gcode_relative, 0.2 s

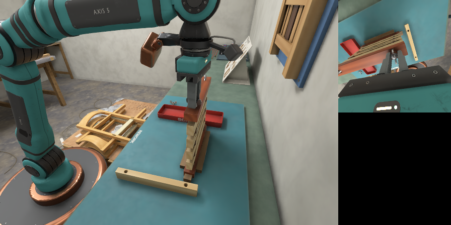R 802 76 1057, 0 0 -100, -9 -100 0, 18. Camera 889 -302 1270, -33 78 -54, 93 36 -4

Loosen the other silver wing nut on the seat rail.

G91 G1 X0.0 Y0.1 Z0.0 A0.0 B0.0 C-1.0 S50.7
